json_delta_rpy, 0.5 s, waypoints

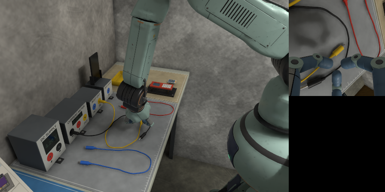R 436 -90 45, 6 -54 -84, -81 -52 27, 17, tips 0 -16 132, 14 8 132, -15 8 132. Base. Camera 210 597 625, 25 -80 -54, -95 -30 0

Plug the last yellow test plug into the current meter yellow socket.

{"arm": {"position": {"x": 4.8, "y": -18.4, "z": -34.2}, "rotation": {"roll": 0.0, "pitch": 0.0, "yaw": 0.9}, "grip": 0.11, "thumb": {"thumb_x": 0.0, "thumb_y": 1.8, "thumb_z": -0.2}, "index": {"index_x": -0.3, "index_y": -1.0, "index_z": 0.0}, "middle": {"middle_x": 1.1, "middle_y": -0.4, "middle_z": 0.6}}, "base": {"forward": 0.3, "left": 0.0, "turn_left": 0.0}}
